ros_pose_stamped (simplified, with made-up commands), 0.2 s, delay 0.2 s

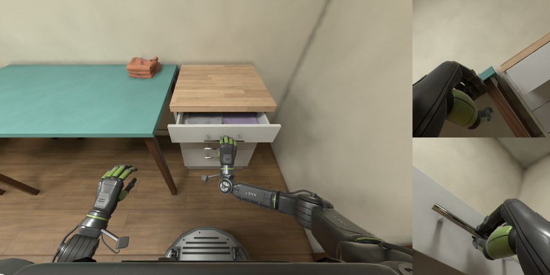R 551 -80 700, 99 -1 -14, 14 0 99, 0, tips 14 39 124, 21 48 125, 5 47 122, -13 47 122, -29 53 110. L 335 270 739, 83 -15 -54, -53 10 -84, 29, tips 15 -25 124, 21 -69 125, 4 -68 125, -12 -69 122, -27 -71 109. Base. Head 0 48. Camera 98 0 1210, 67 0 -74, 0 -100 0
right_pose: {position: {x: 0.5513, y: -0.0797, z: 0.6998}, orientation: {x: 0.534, y: 0.532, z: 0.462, w: 0.467}}
right_gripper: {position: 0.0000}
right_thumb: {thumb_x: 0.0143, thumb_y: 0.0389, thumb_z: 0.1235}
right_index: {index_x: 0.0209, index_y: 0.0476, index_z: 0.1246}
right_middle: {middle_x: 0.0049, middle_y: 0.0473, middle_z: 0.1219}
right_ring: {ring_x: -0.0128, ring_y: 0.0472, ring_z: 0.1218}
right_little: {little_x: -0.0288, little_y: 0.0531, little_z: 0.1103}
left_pose: {position: {x: 0.3346, y: 0.2705, z: 0.7388}, orientation: {x: -0.562, y: 0.673, z: -0.368, w: 0.309}}
left_gripper: {position: 0.0288}
left_thumb: {thumb_x: 0.0151, thumb_y: -0.0247, thumb_z: 0.1242}
left_index: {index_x: 0.0208, index_y: -0.0687, index_z: 0.1255}
left_middle: {middle_x: 0.0039, middle_y: -0.0683, middle_z: 0.1248}
left_ring: {ring_x: -0.0125, ring_y: -0.0693, ring_z: 0.1215}
left_little: {little_x: -0.0272, little_y: -0.0713, little_z: 0.1093}
base: {forward: 0.0000, left: 0.0000, turn_left: 0.000}
head: {pan: 0.001, tilt: 0.837}

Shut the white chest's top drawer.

right_pose: {position: {x: 0.5901, y: -0.0793, z: 0.7006}, orientation: {x: 0.537, y: 0.532, z: 0.462, w: 0.464}}
right_thumb: {thumb_x: 0.0188, thumb_y: 0.0702, thumb_z: 0.1083}
right_index: {index_x: 0.0192, index_y: 0.0324, index_z: 0.1171}
right_middle: {middle_x: 0.0049, middle_y: 0.0460, middle_z: 0.1212}
right_ring: {ring_x: -0.0128, ring_y: 0.0471, ring_z: 0.1217}
right_little: {little_x: -0.0269, little_y: 0.0486, little_z: 0.1085}
left_pose: {position: {x: 0.3347, y: 0.2705, z: 0.7387}, orientation: {x: -0.562, y: 0.673, z: -0.368, w: 0.309}}
left_gripper: {position: 0.0286}
left_thumb: {thumb_x: 0.0148, thumb_y: -0.0243, thumb_z: 0.1242}
left_ring: {ring_x: -0.0125, ring_y: -0.0687, ring_z: 0.1213}
left_little: {little_x: -0.0271, little_y: -0.0714, little_z: 0.1092}
base: {forward: 0.0000, left: 0.0001, turn_left: 0.000}
